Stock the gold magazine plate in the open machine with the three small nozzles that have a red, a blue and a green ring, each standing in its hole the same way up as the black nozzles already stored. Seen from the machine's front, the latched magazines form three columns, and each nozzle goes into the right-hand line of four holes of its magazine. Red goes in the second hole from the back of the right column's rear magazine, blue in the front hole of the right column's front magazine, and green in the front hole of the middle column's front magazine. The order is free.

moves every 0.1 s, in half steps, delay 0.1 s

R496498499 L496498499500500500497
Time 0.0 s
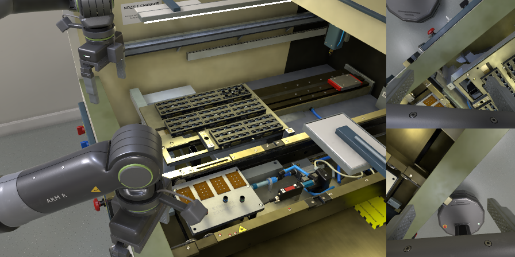C540 R481634330500600500462500407110e411601323 L449619429500600500538500593110e419581493

L499502498501506496500
L507508494501518489489
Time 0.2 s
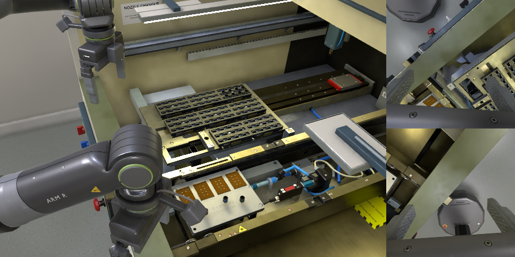C540 R481634330500600500462500407110e411601323 L449619429500600500538500592110e419581493

L516520485503538482500
L529532477504556472489
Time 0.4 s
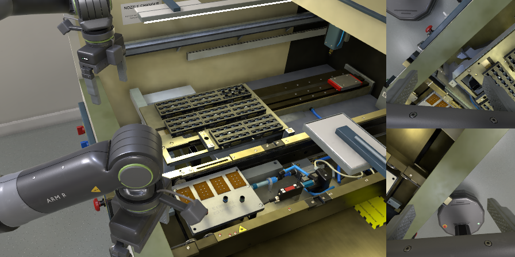C540 R481634331500600500462500407110e412601323 L451621427508600500552496585099e419589490

L539540471510570464500
L545542468517580459500
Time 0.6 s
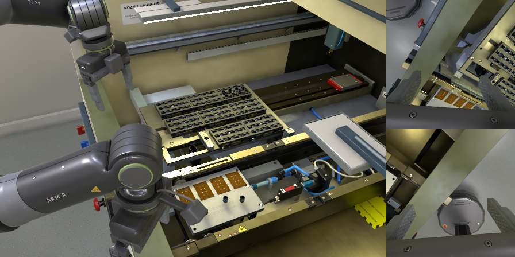C540 R481634330500600500462500407110e411601323 L455625425517598499566489574088e418594488

L547540461524580461490
L549538460531576464500
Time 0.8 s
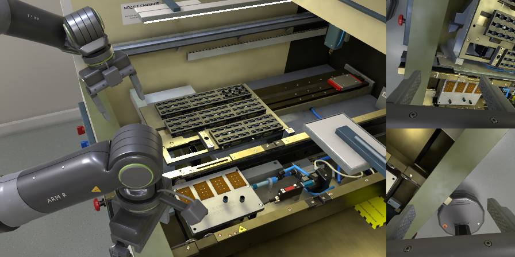C540 R481634331500600500462500407110e412601323 L461631420535594499585469542078e412616475

L552536457533574465489
L556532452538574468500
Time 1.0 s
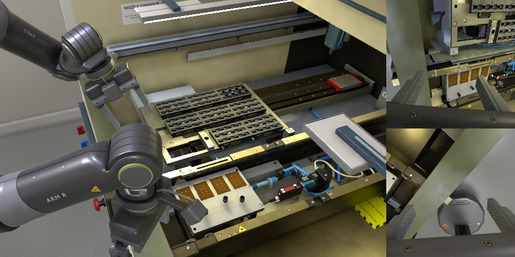C540 R481634330500600500462500407110e412601323 L467635415546589498588454513067e406628464

L562530448543572470489
L566528442548572473500
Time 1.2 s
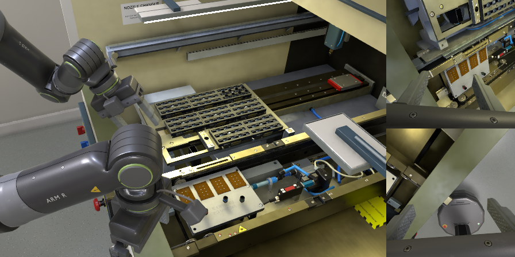C540 R481634330500600500462500407110e412601323 L473638411553585498584447488060e404633457

L573526436553574476489
L579524428558574478500
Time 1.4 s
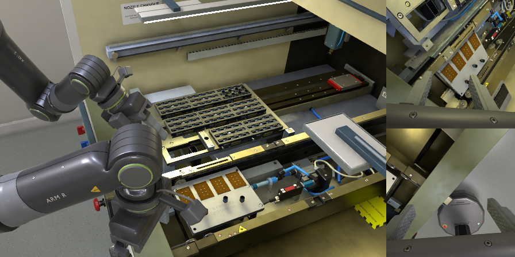C540 R481634330500600500462500407110e412601323 L480641405560580498571445456049e400640444

L581522421561574482490
L578520420560570484500
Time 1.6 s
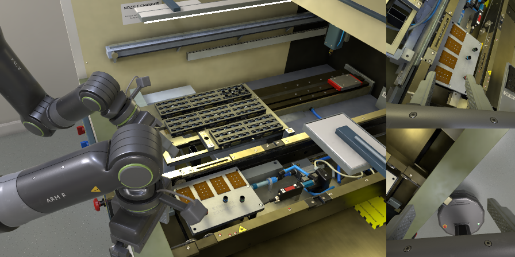C540 R481634330500600500462500407110e412601323 L492645395566575498545458421035e402643427

L577516424557564487495
R496498499 L566512434550552491500
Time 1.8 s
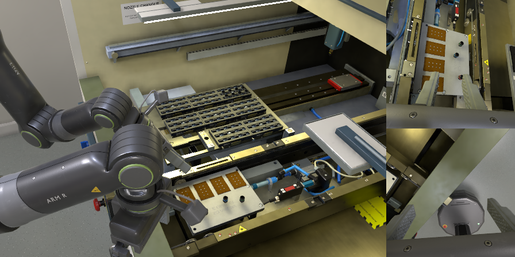C540 R481634330500600500462500407110e412601323 L498647388568573497527471408030e403643422

L551510447540542494497
L534506460528530496500
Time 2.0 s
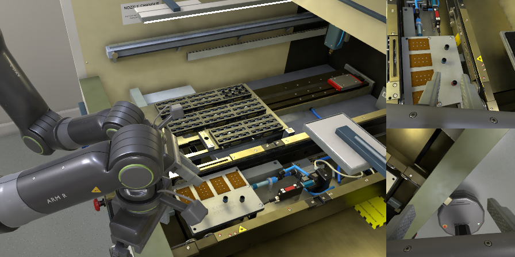C540 R482634330500600500462500407110e412601323 L505648382569572498509488401027e408641414

L522502475518520497500
L511500486510510497500
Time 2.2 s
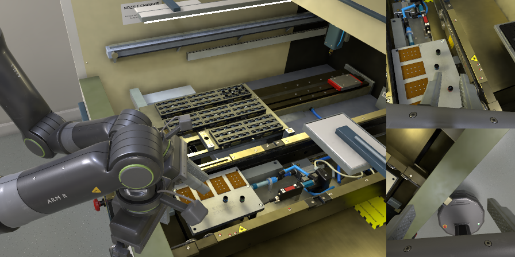C540 R482634330500600500462500407110e411601323 L509649378570571498499497400027e410640411

hold
hold
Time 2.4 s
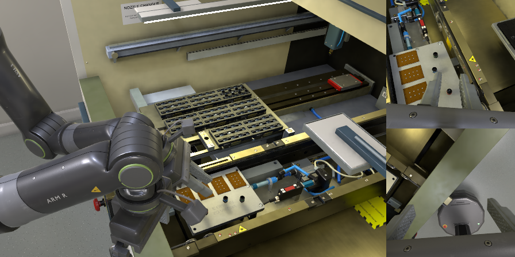C540 R481634330500600500462500407110e411601323 L510649377570571498496501400027e411640409

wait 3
L496496499
hold
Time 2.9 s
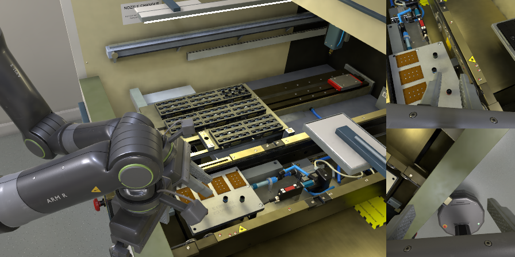C540 R481634330500600500462500407110e411601323 L510649377571571498497500400027e411640409

hold
hold
R496502499 L498500499
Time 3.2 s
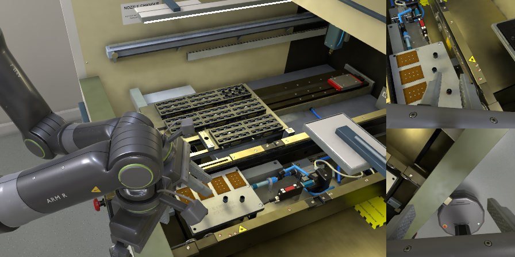C540 R481634330500600500462500407110e411601323 L510649377571571498497500400027e411640409

R496512499e503510495 L498512499e504512499
R496528499e505526494 L496528499e504530499
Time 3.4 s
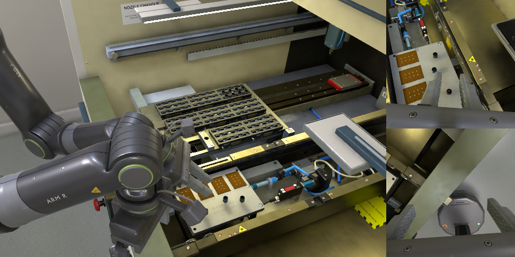C540 R481635330500600500462500407110e411601323 L510649377571571498497500400027e411640409

R498542499e503536495 L496542499e504540499
R498548499e503538495 L498546499e502540499
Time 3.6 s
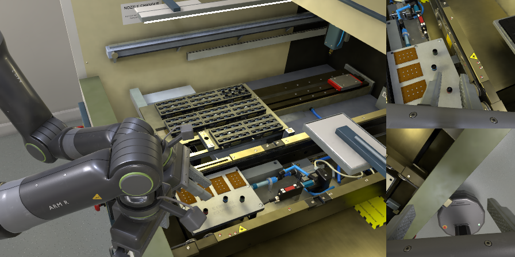C540 R481640330500600500462500407110e411607323 L510655377570571498497500400027e411646409

R496546499e501538496 L498546499e502538499
R496538499e503534497 L498536499e504538501
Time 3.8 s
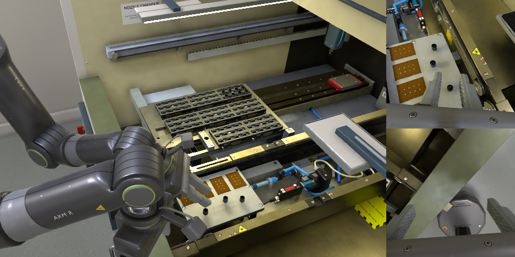C540 R482645330500600500462500407110e411609323 L510660377570571498497500400027e411648409

R496522499e507530494 L498522499e510534499
hold
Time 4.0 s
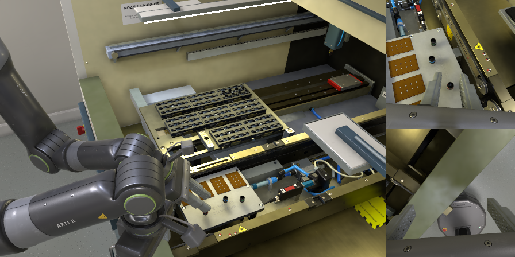C540 R481649330500600500462500407110e411614323 L510664377570571498497500400027e411652409

hold
hold
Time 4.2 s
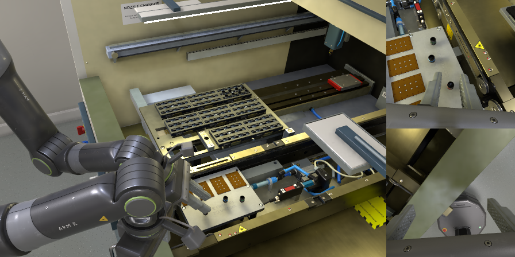C540 R482649330500600500462500407110e412616323 L510664377571571498497500400027e411655409

L496498499
hold
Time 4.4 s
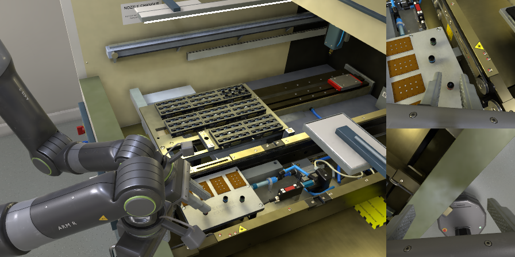C540 R481649330500600500462500407110e412616323 L510664377571571498497500400027e411655409

L498502499
L501508496
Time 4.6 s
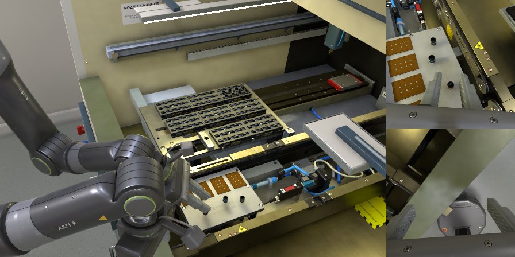C540 R481649331500600500462500407110e412616323 L510664377571571498497500400027e411655409

L501514496
L499516496
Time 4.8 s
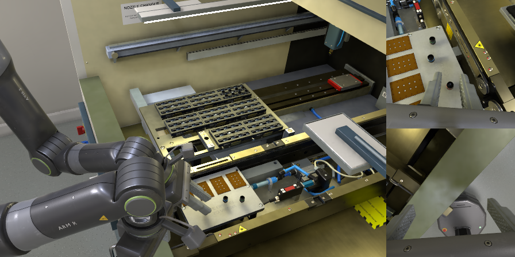C540 R481649331500600500462500407110e412616323 L510665377570571498497500400027e411655409

L498516499
L496512501
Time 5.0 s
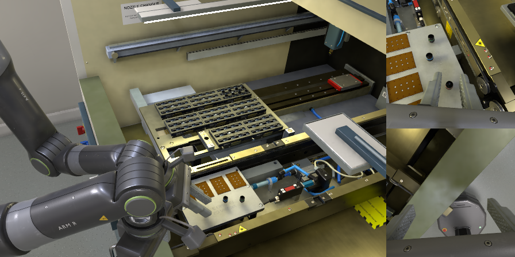C540 R481649330500600500462500407110e412616323 L510667376570571498497500400027e411655409

L496508501
hold
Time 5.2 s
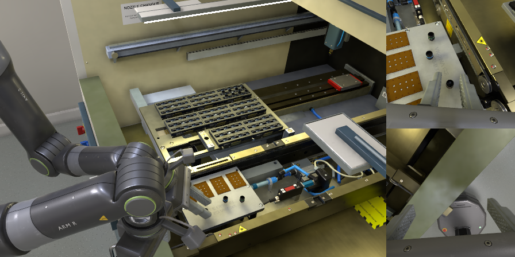C540 R481649330500600500462500407110e412616323 L510669377570571498497500400027e410655409

hold
L498498499500500500473
hold
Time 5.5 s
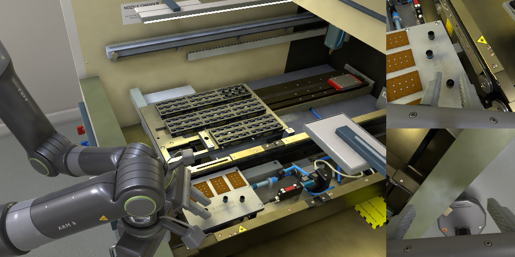C540 R481649330500600500462500407110e412616323 L510669377571571498497500400027e410655409

hold
hold
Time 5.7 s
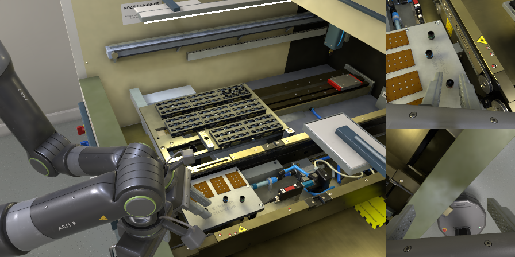C540 R481649330500600500462500407110e412616323 L510669376570571498497500400017e410655409

hold
hold
